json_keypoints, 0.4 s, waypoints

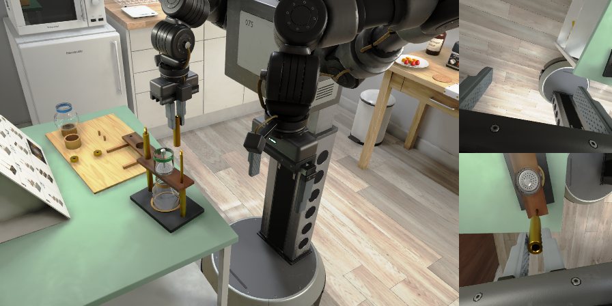R 457 57 325, 0 0 -100, -99 -12 0, 17. L 473 430 380, 0 0 -100, 0 -100 0, 110. Base. Camera 881 794 820, -52 -64 -57, -79 61 5
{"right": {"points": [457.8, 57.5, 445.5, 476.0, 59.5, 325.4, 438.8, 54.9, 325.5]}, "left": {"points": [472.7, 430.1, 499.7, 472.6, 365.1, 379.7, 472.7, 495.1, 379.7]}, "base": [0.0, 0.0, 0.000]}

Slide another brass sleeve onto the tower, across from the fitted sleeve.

{"right": {"points": [456.0, 64.9, 445.7, 465.6, 65.8, 325.7, 445.8, 63.4, 325.7]}, "left": {"points": [472.4, 430.7, 499.5, 472.3, 365.6, 379.5, 472.4, 495.6, 379.5]}}
